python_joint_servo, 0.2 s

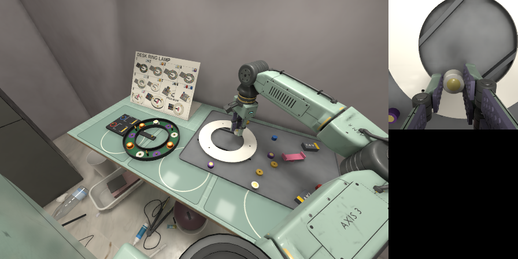R joints 39 102 -82 98 103 -96 103, 729 95 86, 0 0 -100, 69 73 0, 24. Torso joints 586. Base. Head 28 43. Camera 229 39 521, 64 35 -68, 47 -88 0
arm.servo_j([0.688, 1.784, -1.431, 1.705, 1.799, -1.680, 1.799])
arm.gripper.move(0.024)
torso.move(0.586)
base.move(0.000, 0.000, 0.000)
head.move(0.495, 0.750)

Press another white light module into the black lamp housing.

arm.servo_j([0.586, 1.800, -1.439, 1.724, 1.821, -1.661, 1.928])
arm.gripper.move(0.014)
torso.move(0.585)
